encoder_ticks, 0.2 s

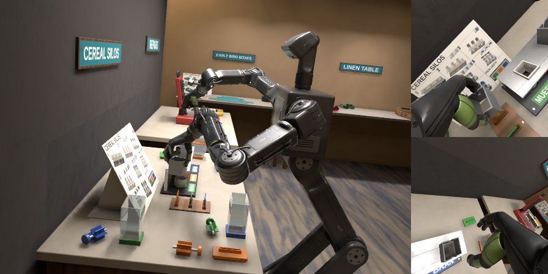R joints 128 68 -124 113 -114 86 -92, 470 -399 292, -1 -1 -100, 70 -71 0, 68, tips 15 5 124, 23 88 125, 6 88 125, -10 41 66, -22 39 60. L joints 55 29 -61 115 35 -89 53, 475 53 171, 0 -1 -100, -97 26 0, 51, tips 15 -14 124, 24 -80 125, 6 -79 125, -10 -42 56, -22 -42 51. Torso joints 426. Base. Camera 369 1462 605, 1 -97 -22, -99 -3 10
3510,2825,642,3335,756,3028,1001,68,15,5,124,23,88,125,6,88,125,-10,41,66,-22,39,60,2679,2378,1356,3359,2446,1034,2655,51,15,-14,124,24,-80,125,6,-79,125,-10,-42,56,-22,-42,51,426,0,0,2048

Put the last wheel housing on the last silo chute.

3512,2826,643,3335,758,3029,1000,68,16,5,124,23,88,125,6,87,125,-10,41,65,-21,39,59,2732,2233,1321,3297,2400,926,2760,36,15,-32,121,23,-71,124,6,-70,123,-11,-42,56,-21,-41,52,424,0,0,2048
